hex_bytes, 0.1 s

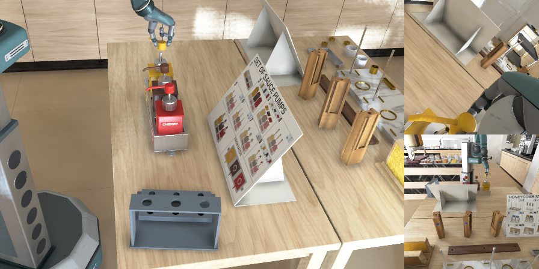R -92 675 1288, -2 100 1, 97 1 24, 12, tips 15 28 124, 15 66 125, 7 44 63. Base. Camera 1723, 4 64 77, 100 -7 0

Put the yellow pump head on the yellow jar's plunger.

80B7FE807800800800FFF800800800800800800800800800800800800
